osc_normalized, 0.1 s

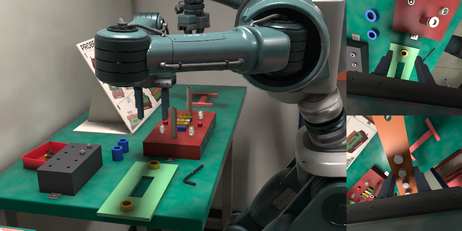R 333 -329 199, 0 1 -100, -47 -88 0, 40. L 339 132 130, 0 0 -100, -100 -1 0, 50. Base. Camera 38 1051 456, 25 -91 -32, -97 -25 -3

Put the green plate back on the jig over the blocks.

[0.000, 0.000, 0.000, 0.000, 0.000, 0.000, 0.46, 0.025, 0.142, -0.059, 0.000, 0.000, 0.000, 0.09, 0.000, 0.000, 0.000]
